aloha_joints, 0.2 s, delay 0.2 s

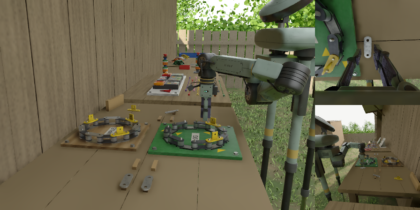R joints -93 108 64 139 59 93 -40, 491 80 48, 0 0 -100, -19 -98 0, 34. Torso joints 576. Base. Camera 705 1310 412, 0 -97 -25, -100 0 0
[-1.618, 1.881, 1.116, 2.423, 1.027, 1.619, -0.696, 0.28, 0.576, 0.000, 0.000, 0.000]

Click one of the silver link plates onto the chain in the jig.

[-1.616, 1.876, 1.125, 2.427, 1.038, 1.616, -0.708, 0.28, 0.575, 0.000, 0.000, 0.000]
